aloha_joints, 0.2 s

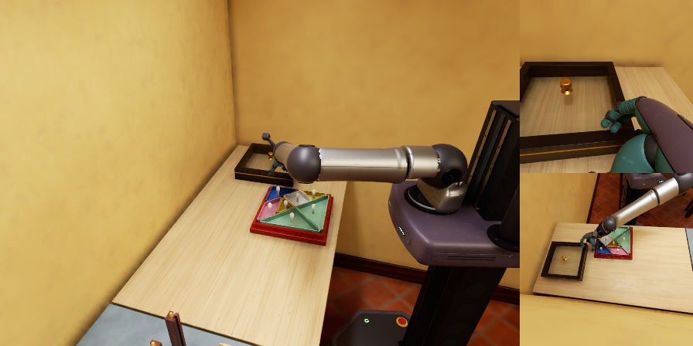R joints -4 87 -67 86 61 23 76, 489 -456 103, 41 -32 -86, -61 -79 0, 60, tips 15 10 124, 24 84 125, 6 86 125, -10 40 66, -22 39 60. Torso joints 756. Base. Camera 479 767 834, 6 -85 -52, -100 -6 -2
[-0.071, 1.522, -1.168, 1.504, 1.069, 0.398, 1.331, 0.62, 0.015, 0.010, 0.124, 0.024, 0.084, 0.125, 0.006, 0.086, 0.125, -0.010, 0.040, 0.066, -0.022, 0.039, 0.060, 0.756, 0.000, 0.000, 0.000]

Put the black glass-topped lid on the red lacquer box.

[0.196, 1.390, -0.983, 1.379, 1.117, 0.229, 0.935, 0.49, 0.015, 0.014, 0.124, 0.024, 0.079, 0.125, 0.006, 0.075, 0.125, -0.010, 0.040, 0.066, -0.021, 0.039, 0.060, 0.756, 0.000, 0.000, 0.000]
